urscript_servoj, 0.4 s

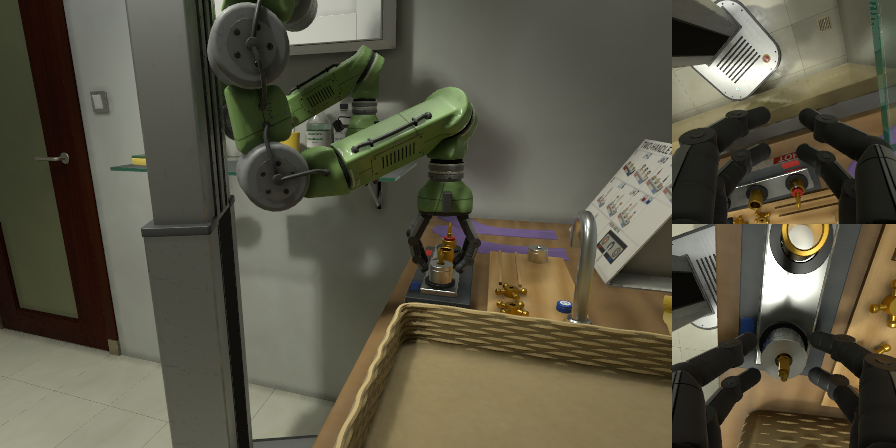R joints -14 -20 16 115 122 145 150, 337 -136 83, 0 -1 -100, 97 -24 0, 44, tips 18 -30 147, 18 30 147, -18 30 146, -18 -30 147. L joints -10 -59 55 122 75 -165 -50, 243 170 190, 0 0 -100, 70 71 0, 24, tips 18 20 147, 18 -20 147, -18 -20 147, -18 20 147. Torso joints 840. Base. Camera 92 -827 345, 8 96 -26, 100 -9 -1
servoj([-0.2392, -0.3503, 0.2839, 2.0077, 2.1275, 2.5317, 2.6172]) # right
rq_move(166) # right
set_thumb([0.018, -0.030, 0.147]) # right
set_index([0.018, 0.030, 0.147]) # right
set_middle([-0.018, 0.030, 0.146]) # right
set_ring([-0.018, -0.030, 0.147]) # right
servoj([-0.1729, -1.0344, 0.9616, 2.1355, 1.3038, -2.8721, -0.8746]) # left
rq_move(207) # left
set_thumb([0.018, 0.020, 0.147]) # left
set_index([0.018, -0.020, 0.147]) # left
set_middle([-0.018, -0.020, 0.147]) # left
set_ring([-0.018, 0.020, 0.147]) # left
set_torso([0.840])
set_base([0.000, 0.000, 0.0000])

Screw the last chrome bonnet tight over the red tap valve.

servoj([-0.2712, -0.4629, 0.7081, 1.8104, 1.8643, 2.8359, 1.9332]) # right
set_thumb([0.018, -0.030, 0.146]) # right
set_index([0.018, 0.030, 0.146]) # right
servoj([-0.1724, -1.0343, 0.9627, 2.1343, 1.3043, -2.8726, -0.8747]) # left
rq_move(206) # left
set_base([0.000, 0.000, -0.0001])
